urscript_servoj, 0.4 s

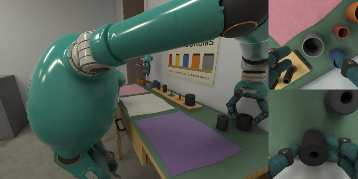R joints 104 76 -100 84 -75 69 107, 551 -376 905, 6 0 -100, -15 99 0, 39, tips 0 -29 146, 12 27 147, -12 27 147. L joints 103 83 -80 105 -77 86 94, 474 309 992, 1 -1 -100, 64 77 0, 69, tips 0 44 145, 12 -43 146, -12 -42 147. Torso joints 451. Base. Camera 28 -640 1160, 31 91 -28, 94 -33 -5
servoj([1.8185, 1.3298, -1.7420, 1.4575, -1.3163, 1.1976, 1.8678]) # right
rq_move(176) # right
set_thumb([0.000, -0.029, 0.146]) # right
set_index([0.012, 0.027, 0.147]) # right
set_middle([-0.012, 0.027, 0.147]) # right
servoj([1.7936, 1.4550, -1.3956, 1.8253, -1.3481, 1.4928, 1.6398]) # left
rq_move(115) # left
set_thumb([0.000, 0.044, 0.145]) # left
set_index([0.012, -0.043, 0.146]) # left
set_middle([-0.012, -0.042, 0.147]) # left
set_torso([0.451])
set_base([0.000, 0.000, 0.0000])

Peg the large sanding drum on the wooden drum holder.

servoj([1.8168, 1.3297, -1.7422, 1.4571, -1.3164, 1.1959, 1.8671]) # right
rq_move(215) # right
set_thumb([0.000, -0.012, 0.140]) # right
set_index([0.012, 0.015, 0.143]) # right
set_middle([-0.012, 0.015, 0.143]) # right
rq_move(114) # left
set_middle([-0.012, -0.043, 0.146]) # left
